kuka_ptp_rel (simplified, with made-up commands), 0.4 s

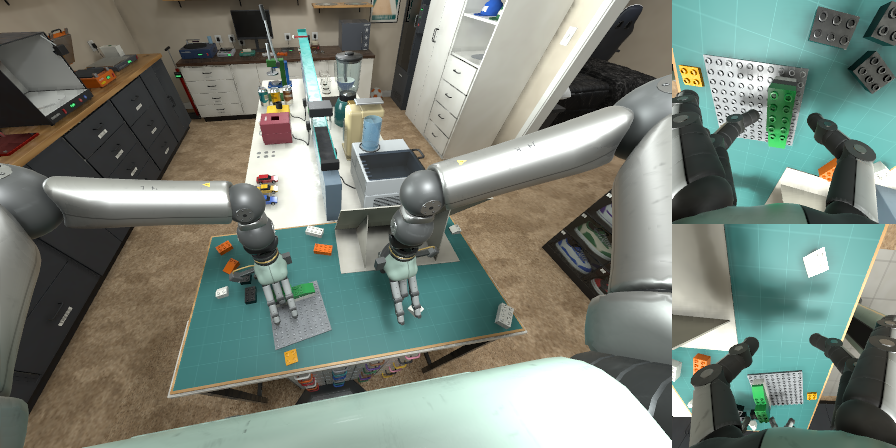R joints 111 41 -125 133 -65 -2 -12, 382 -197 135, 0 0 -100, -99 -15 0, 59, tips 0 -39 145, 23 101 131, 0 38 146, -23 102 129. L joints 94 27 -111 111 -70 1 5, 431 105 89, -9 -2 -100, 97 21 -9, 56, tips 0 37 145, 23 -94 136, 0 -36 146, -23 -94 136. Torso joints 850. Base. Camera 133 -12 693, 64 -10 -76, -15 -99 0

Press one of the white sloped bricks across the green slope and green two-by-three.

R: PTP_REL {A1 -0.46, A2 -0.11, A3 -0.22, A4 -0.31, A5 0.25, A6 -0.44, A7 -0.24}
R: GRIP(59.6)
L: PTP_REL {A1 1.69, A2 1.11, A3 0.43, A4 -7.61, A5 0.60, A6 2.15, A7 22.09}
L: GRIP(60.7)
L: SET_index({index_x 0.0, index_y -3.3, index_z -2.2})
L: SET_ring({ring_x 0.0, ring_y -2.7, ring_z -2.8})
SET_torso({t1 3.2})
